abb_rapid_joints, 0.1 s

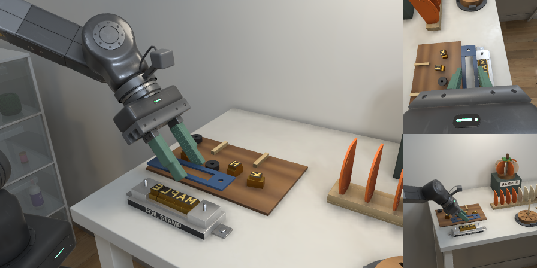R joints -17 8 109 -40 36 -116, 521 5 863, 60 -20 -77, -32 -95 0, 37. Torso joints 196. Camera 688 -443 1144, -27 86 -43, 96 28 -4
MoveAbsJ [-17.5,8.3,109.3,-39.9,35.8,-116.3], vmax, fine, tool0;
g_MoveTo 36.8;
Set_torso [196.4];

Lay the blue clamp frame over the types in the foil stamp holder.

MoveAbsJ [-16.4,8.2,110.6,-40.6,34.5,-115.9], vmax, fine, tool0;
g_MoveTo 0.3;
